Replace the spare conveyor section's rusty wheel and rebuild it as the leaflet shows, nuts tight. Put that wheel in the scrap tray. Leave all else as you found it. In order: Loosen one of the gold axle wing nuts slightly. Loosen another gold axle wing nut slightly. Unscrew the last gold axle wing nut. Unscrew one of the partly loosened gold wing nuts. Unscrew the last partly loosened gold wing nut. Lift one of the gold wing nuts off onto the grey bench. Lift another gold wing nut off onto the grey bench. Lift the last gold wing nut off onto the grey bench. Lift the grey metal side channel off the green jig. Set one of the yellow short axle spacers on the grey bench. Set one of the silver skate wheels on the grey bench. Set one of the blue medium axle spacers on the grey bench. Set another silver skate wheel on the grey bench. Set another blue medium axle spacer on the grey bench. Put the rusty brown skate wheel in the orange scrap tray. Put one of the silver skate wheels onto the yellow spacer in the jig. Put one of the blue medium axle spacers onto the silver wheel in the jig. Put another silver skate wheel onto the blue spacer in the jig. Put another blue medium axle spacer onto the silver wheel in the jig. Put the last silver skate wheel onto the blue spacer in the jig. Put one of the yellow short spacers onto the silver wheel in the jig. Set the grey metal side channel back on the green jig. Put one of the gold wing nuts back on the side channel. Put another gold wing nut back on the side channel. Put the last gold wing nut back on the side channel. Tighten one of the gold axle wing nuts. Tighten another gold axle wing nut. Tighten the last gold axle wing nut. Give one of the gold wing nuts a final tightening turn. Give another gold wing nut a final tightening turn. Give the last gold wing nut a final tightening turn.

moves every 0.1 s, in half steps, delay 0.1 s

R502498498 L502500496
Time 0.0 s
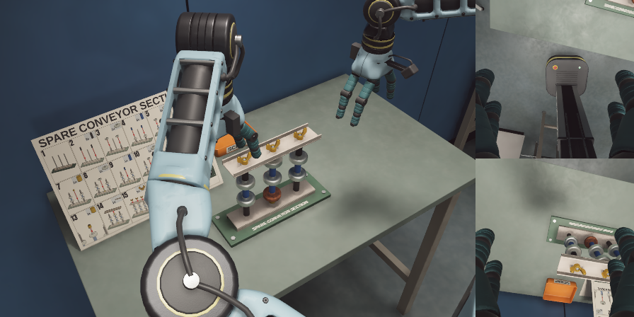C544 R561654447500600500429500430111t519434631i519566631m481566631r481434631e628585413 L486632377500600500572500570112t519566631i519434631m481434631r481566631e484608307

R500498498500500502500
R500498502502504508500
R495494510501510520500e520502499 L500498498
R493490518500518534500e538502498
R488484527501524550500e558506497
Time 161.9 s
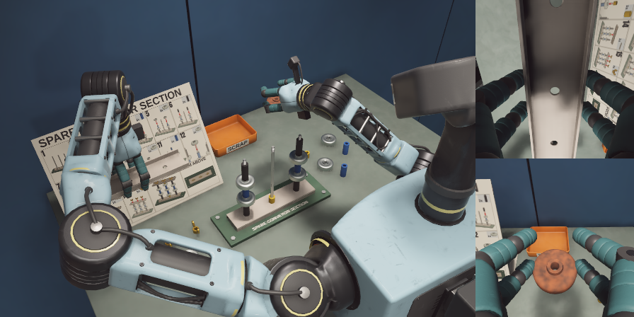C544 R514670480452544576585500553033t519476631i519525632m481528632r481472632e597696434 L435674412500600500447500585050t518533631i519467631m481467631r481533631e447631337

Rm500462484r500538484 Li499530491m499530491r499470490 B505489517
R506498500 Li499530491m499530491r499470490 B510477534
Rm500461483r500539483 Li499530491m499530491r499470490 B516466549
Li499530491m499530491r499470490 B520458560
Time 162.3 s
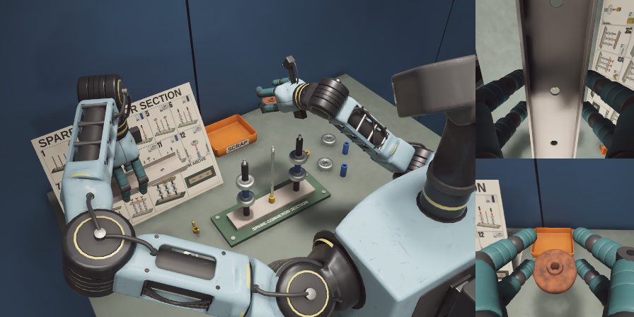C544 R510670480449544574582499557033t519476631i519525632m481528632r481472632e596696439 L435674408500600500442500582050t518533631i519467631m481467631r481533631e451631335

Rm500460482r500540482 Li499530491m499530491r499470490 B522455566
Rm500459482 Li499530491m499530491r499470490 B522455566
Rr500541482 Li499530491m499530491r499470490 B520459561
Rm500459481 Li499530491m499530491r499470490 B516467550
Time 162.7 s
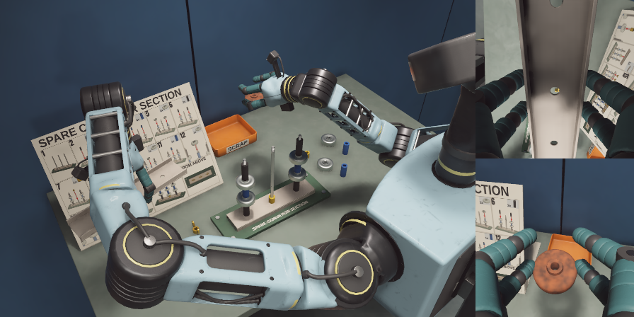C544 R498670485436544563570500571033t519476631i519525632m481528632r481472632e590696459 L438673400500600500428500570050t518533631i519467631m481467631r481533631e466631329

Li499530491m499530491r499470490 B510477534
Rr500541481 Li499530491m499530491r499470490 B505489516
Li499530491m499530491r499470490
Li499530491m499530491r499470490
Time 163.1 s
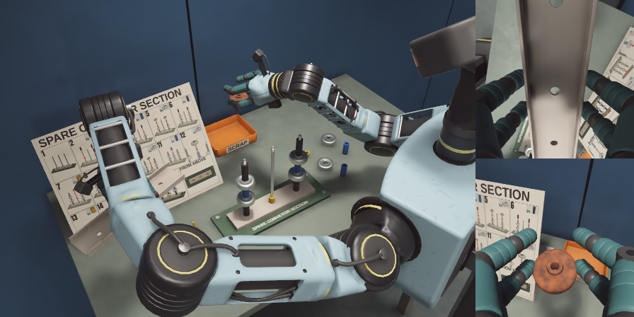C544 R490670485429544555562500579033t519476631i519525632m481528632r481472632e584696469 L439673394500600500421500561050t518533631i519467631m481467631r481533631e476631326

Li499530491m499530491r499470490
Li499530491m499530491r499470490
Li499530491m499530491r499470490
Li499530491m499530491r499470490
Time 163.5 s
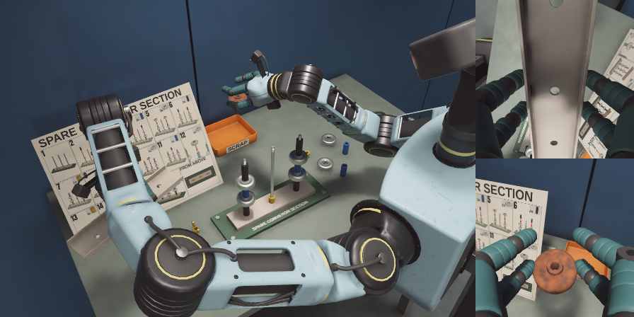C544 R489670484430544556562500578033t519476631i519525632m481528632r481472632e584696469 L439674393500600500421500561050t518533631i519467631m481467631r481533631e475631326

Li499530491m499530491r499470490
Li499530491m499530491r499470490
Li499530491m499530491r499470490
Li499530491m499530491r499470490
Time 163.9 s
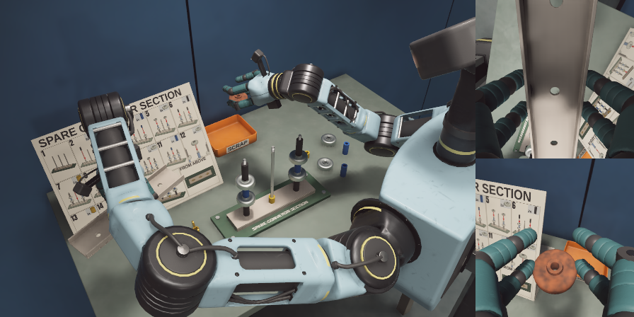C544 R490670484430544556562500578033t519476631i519525632m481528632r481472632e584696469 L439674393500600500421500562050t518533631i519467631m481467631r481533631e475631327

Li499530491m499530491r499470490
Li499530491m499530491r499470490
Li499530491m499530491r499470490
R502502506 Li499530491m499530491r499470490
R495514526498498498500 Li499530491m499530491r499470490
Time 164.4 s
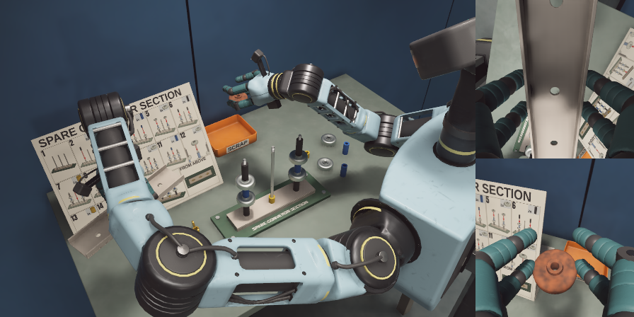C544 R490670484430544556562500578033t519476631i519525632m481528632r481472632e584696469 L439674393500600500421500562050t518533631i519467631m481467631r481533631e475631327

R487528553494496494500 Li499530491m499530491r499470490
R479546581491494489500 Li499530491m499530491r499470490
R474556601491492487500 Li499530491m499530491r499470490
R472562611489492485500e503476526 Li499530491m499530491r499470490
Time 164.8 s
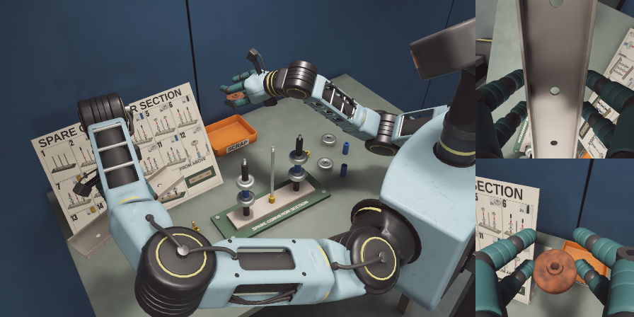C544 R487674492430548553560500580033t519475631i519525632m481528632r481472632e585696470 L439674393500600500421500562050t518533631i519467631m481467631r481533631e475631327

R470566608489492485500 Li499530491m499530491r499470490
R472572605489492485500 Li499530491m499530491r499470490
R477584595491492487500 Li499530491m499530491r499470490
R481598579 Li499530491m499530491r499470490
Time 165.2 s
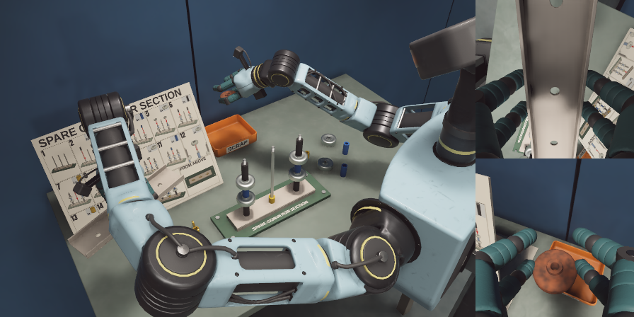C544 R481687511433558546557500582033t519475631i519525632m481528632r481472632e584692474 L439674394500600500421500562050t518533631i519467631m481467631r481533631e475631326

R486612561 Li499530491m499530491r499470490
R491622546500498500500 Li499530491m499530491r499470490
R496620532 Li499530491m499530491r499470490
R499602522e496508492 Li499530491m499530491r499470490
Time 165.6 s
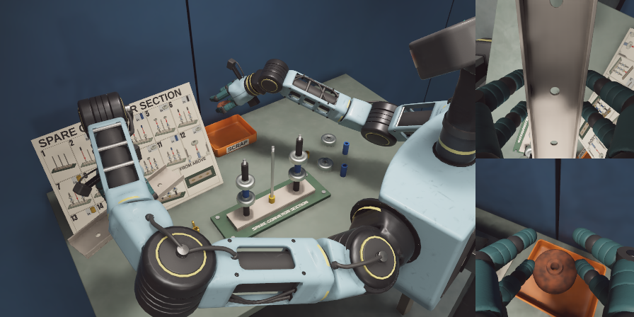C544 R477706523434562543554500584033t519475631i519525632m481528632r481472632e583691474 L439674393500600500421500562050t518533631i519467631m481467631r481533631e475631326

R501576514 Li499530491m499530491r499470490
R504542508 Li499530491m499530491r499470490
R504516502 Li499530491m499530491r499470490
Li499530491m499530491r499470490
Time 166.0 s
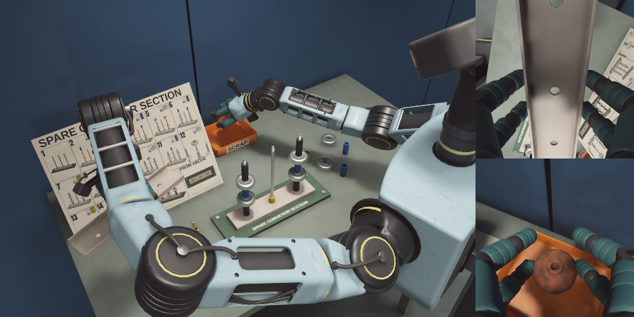C544 R476721527434562543554500584033t519475631i519525632m481528632r481472632e583693472 L439674393500600500421500562050t518533631i519467631m481467631r481533631e475631326

Li499530491m499530491r499470490
Li499530491m499530491r499470490
R504506500 Li499530491m499530491r499470490
R504526500 Li499530491m499530491r499470490
R504544498 Li499530491m499530491r499470490
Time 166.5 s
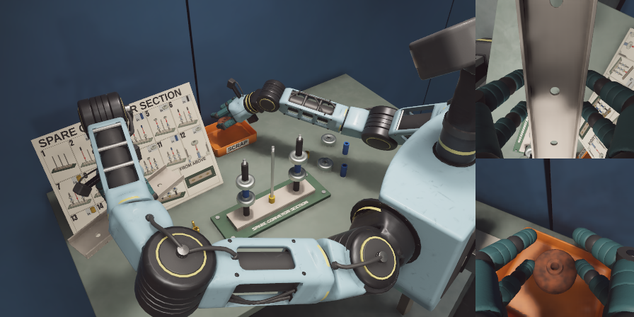C544 R476721526434562543554500584033t519475631i519525632m481528632r481472632e583693472 L439674393500600500421500562050t518533631i519467631m481467631r481533631e475631326

R504554498 Li498530491m498530491r499470490
R504552498500502500500 Li498530491m498530491r499470490
R504540498 Li498530491m498530491r499470490
R504524498 Li498530491m498530491r498470490
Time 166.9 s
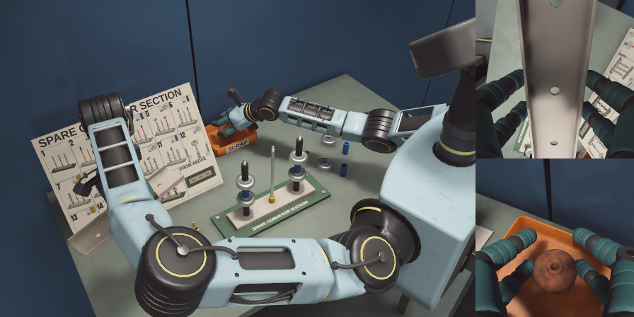C544 R476730527434562543554500584033t519475631i519525632m481528632r481472632e583694470 L439674393500600500421500562050t518533631i519467631m481467631r481533631e475631326

Li498530491m498530491r498470490
Li498530491m498530491r498470490
Li498530491m498530491r498470490
R504500500 Li498530491m498530491r498470490
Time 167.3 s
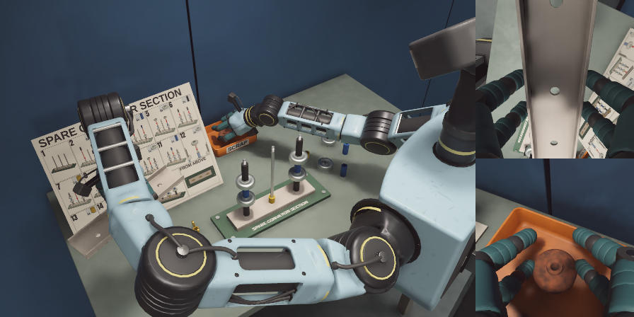C544 R476733526434562543555500584033t519475631i519525632m481528632r481472632e582694470 L439674393500600500421500562050t518533631i519467631m481467631r481533631e475631326

Li498530491m498530491r498470490
Li498530491m498530491r498470490
Rt500489500i500510499m500468486r500532486 Li498530491m498530491r498469490
Rt500486500i500513499m500472488r500528488 Li498530491m498530491r498469490
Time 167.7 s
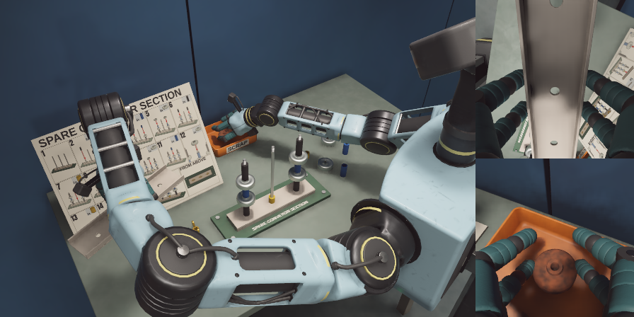C544 R476733526434562543555500584033t519475631i519525632m481528632r481472632e582694470 L439674393500600500421500562050t518533631i519467631m481467631r481533631e475631327

Rm500474489r500526489 Li498530491m498530491r498470490
Ri500507500m500475490r500525490 Li498530491m498530491r498470490
Rm500477491r500524491 Li498530491m498530491r498470490
Rm500479492r500522492 Li498530491m498530491r498470490
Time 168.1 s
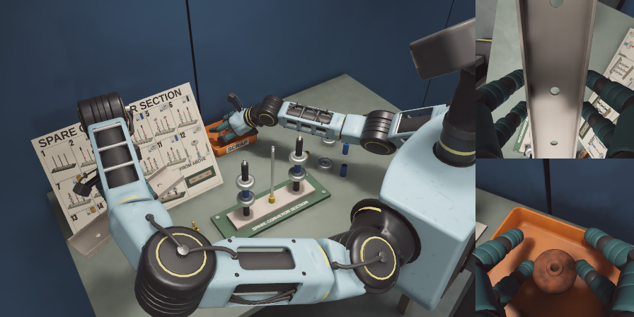C544 R476734527434562543555500584058t519462631i519537631m481528630r481471630e582694470 L439674393500600500421500562050t518533631i519467631m481467631r481533631e475631327

Rm500480493r500521493 Li498530491m498530491r498469490
Rm500482494r500519494 Li498530491m498530491r498469490
Rm500483495r500517495 Li498530491m498530491r498470490
Rm500485496r500515496 Li498530491m498530491r498470490
Rm500486497r500514496 Li498530491m498530491r498470490
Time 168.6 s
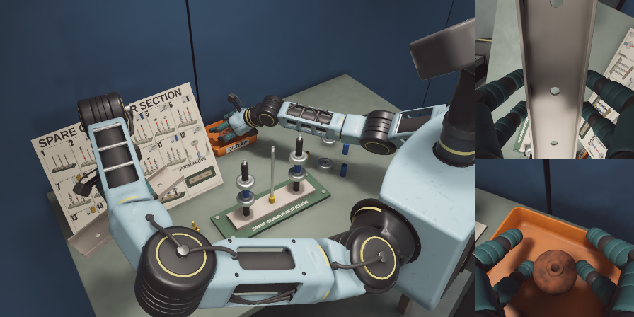C544 R476734527434562543555500584060t519462631i519538631m481529630r481471630e582694470 L439674393500600500421500562050t518533631i519467631m481467631r481533631e475631327

Rm500488498r500512497 Li498530491m498530491r498470490
Rm500489498r500511498 Li498530491m498530491r498469490
Rm500491499r500509498 Li498530491m498530491r498469490
Rm500492499r500507499 Li498530491m498530491r498470490
Rm500494500r500506499 Li498530491m498530491r498470490
Rm500495500r500504500 Li498530491m498530491r498470490
Rm500497500r500502500 Li498530491m498530491r498469490
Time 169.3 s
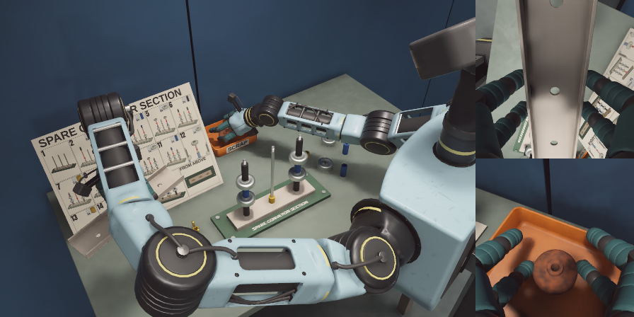C544 R476734526434562543555500584060t519462631i519538631m481530631r481471630e582694470 L439674393500600500421500562050t518533631i519467631m481467631r481533631e475631327

Rm500498500r500501500 Li498530491m498530491r498469490
Rm500499500r500499500 Li498530491m498530491r498470490
Rm500501500r500498500 Li498530491m498530491r498470490
Rm500502500r500497501 Li498530491m498530491r498470490
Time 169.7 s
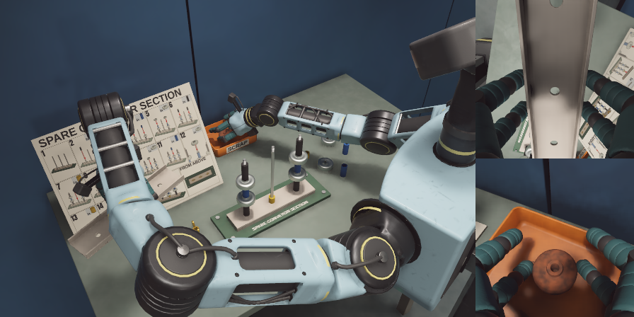C544 R476734527434562543555500584060t519462631i519538631m481530631r481469630e582694470 L439674393500600500421500562050t518533631i519467631m481467631r481533631e475631327

Rm500504500r500496501 Li498530491m498530491r498469490
Rm500506500r500495500 Li498530491m498530491r498469490
Rm500506500r500495500 Li498530491m498530491r498470490
Li498530491m498530491r498470490
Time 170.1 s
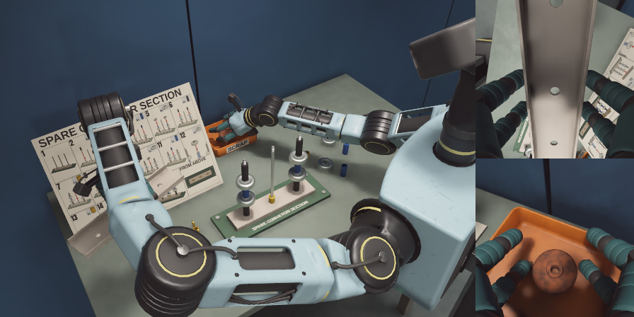C544 R476734527434562543555500584060t519462631i519538631m481534631r481465631e582694470 L439674393500600500421500562050t518533631i519467631m481467631r481533631e475631327

Li498530491m498530491r498470490
Li498530491m498530491r498469490
Li498530491m498530491r498469490
Li498530491m498530491r498469490
Li498530491m498530491r498470490
Li498530491m498530491r498470490
R504490498 Li498530491m498530491r498470490
R504468498 Li498530491m498530491r498469490
R504440498 Li498530491m498530491r498469490
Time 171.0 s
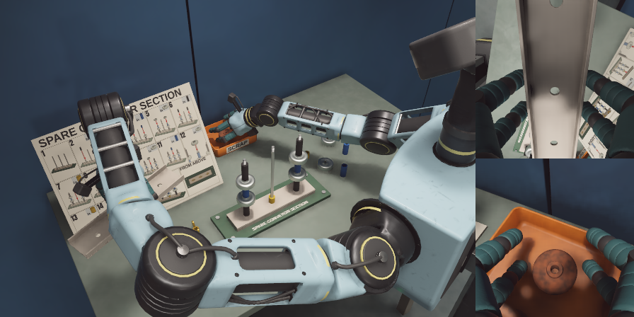C544 R476733526434562543555500584060t519462631i519538631m481537631r481462631e582694470 L439674393500600500421500562050t518533631i519467631m481467631r481533631e475631327

R506414498 Li498530491m498530491r498469490
R506396492e505482520 Li498530491m498530491r498470490
R507384482e503480522 Li498530491m498530491r498470490
R507378474 Li498530491m498530491r498470490
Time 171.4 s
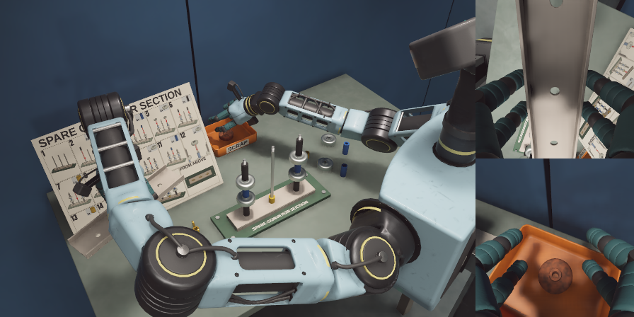C544 R476721526434562543555500584060t519462631i519538631m481537631r481462631e583693472 L439674393500600500421500562050t518533631i519467631m481467631r481533631e475631327

R510374467 Li498530491m498530491r498469490
R512376459 Li498530491m498530491r498469490
R515382445 Li498530491m498530491r498469490
R518394429500498502500 Li498530491m498530491r498470490
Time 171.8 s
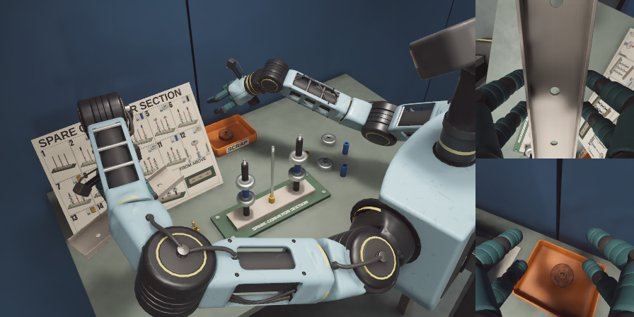C544 R477702522434561543555500584060t519462631i519538631m481538631r481462631e583690475 L439674393500600500421500562050t518533631i519467631m481467631r481533631e475631327

R521412411504492508500e504504498 Li498530491m498530491r498470490
R524428397505488512500e514518495 Li498530491m498530491r498470490
R529444387507486512500e517526489 Li498530491m498530491r498469490
R529454381507488512500e513528485 Li498530491m498530491r498469490
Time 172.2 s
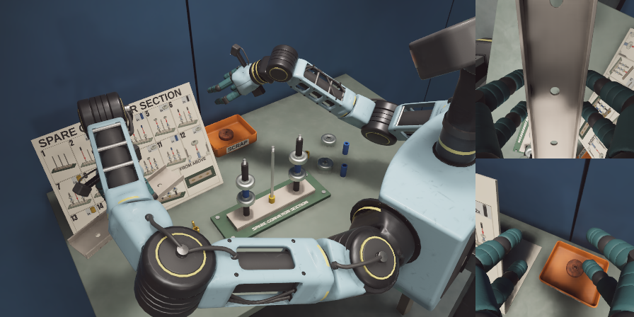C544 R480683506430558542552500585060t519462631i519538631m481538631r481462631e584691474 L439674393500600500421500562050t518533631i519467631m481467631r481533631e475631327

R529458379505488512500 Li498530491m498530491r498469490
R527460377505488512500 Li498530491m498530491r498470490
R527460379505488512500 Li498530491m498530491r498470490
R527464387505488512500 Li498530491m498530491r498470490
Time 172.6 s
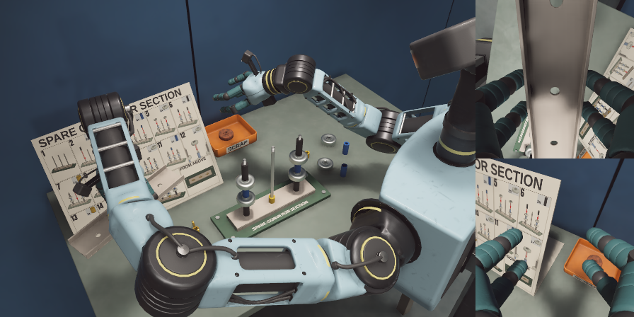C544 R485675485423551539546500589060t519462631i519538631m481538631r481462631e586696471 L439674393500600500421500562050t518533631i519467631m481467631r481533631e475631327

R523468405505490510500 Li498530491m498530491r498469490
R518476431504492506500e493502490 Li498530491m498530491r498469490
R512486461 Li498530491m498530491r498469490
Li498530491m498530491r498470490
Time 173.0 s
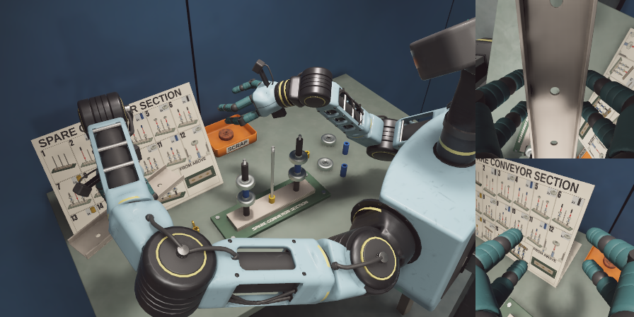C544 R489669468418544536540500592060t519462631i519538631m481538631r481462631e585699468 L439673393500600500421500562050t518533631i519467631m481467631r481533631e475631327

Li498530491m498530491r498470490
Li498530491m498530491r498470490
Li498530491m498530491r498469490
Li498530491m498530491r498469490 B499502497
Li498530491m498530491r498469490 B496510486
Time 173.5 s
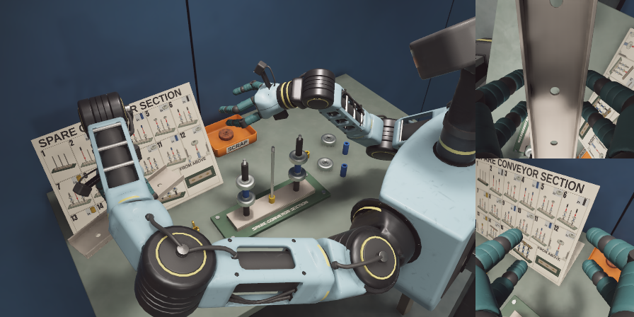C544 R489669466418544535539500592060t519462631i519538631m481538631r481462631e585698468 L439674393500600500421500562050t518533631i519467631m481467631r481533631e475631327

Li498530491m498530491r498470490 B492522470
Li498530491m498530491r498470490 B488534454
R499496490 Li498530491m498530491r498470490 B485543442
Li498530491m498530491r498469490 B483549435
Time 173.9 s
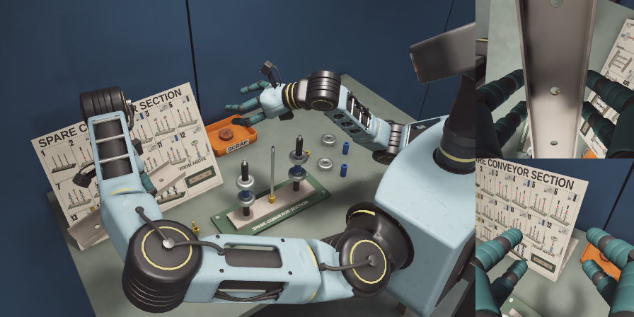C544 R493669467420544540545500589060t519462631i519538631m481538631r481462631e589698460 L438673398500600500425500566050t518533631i519467631m481467631r481533631e468631328

Li498530491m498530491r498469490 B484549434
Li498530491m498530491r498469490 B485545439
Li498530491m498530491r498470490 B488536450
R508500506500500502500 Li498530491m498530491r498470490 B491525465
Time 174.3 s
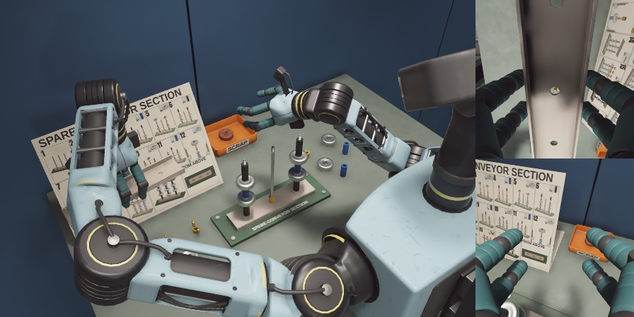C544 R502668463430544556562500578060t519462631i519538631m481538631r481462631e595698440 L434674406500600500440500580050t518533631i519467631m481467631r481533631e452631333

Li498530491m498530491r498469490 B496512483
Li498530491m498530491r498469490
Li498530491m498530491r498469490
R504500498 Li498530491m498530491r498469490
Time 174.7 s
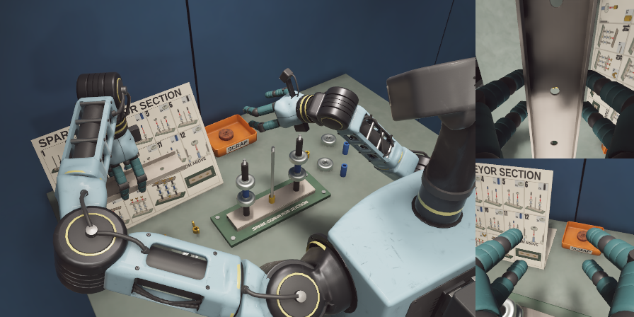C544 R505668463433544561567500574060t519462631i519538631m481538631r481462631e597698433 L434674411500600500446500584050t518533631i519467631m481467631r481533631e447631336

Li498530491m498530491r498470490
Li498530491m498530491r498470490
Li498530491m498530491r498470490
Li498530491m498530491r498469490
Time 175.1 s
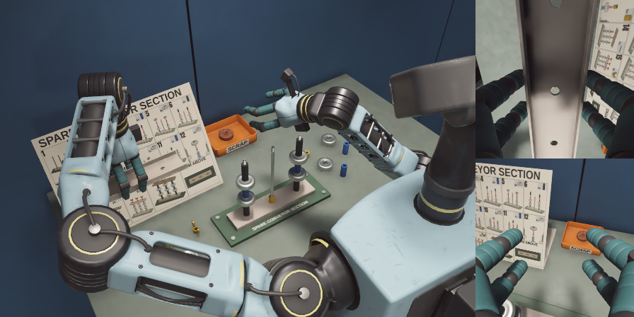C544 R506669463433544561567500574060t519462631i519538631m481538631r481462631e597698433 L434674411500600500446500584050t518533631i519467631m481467631r481533631e447631336

Li498530491m498530491r498469490
Li498530491m498530491r498469490
Li498530491m498530491r498469490
Li498530491m498530491r498470490
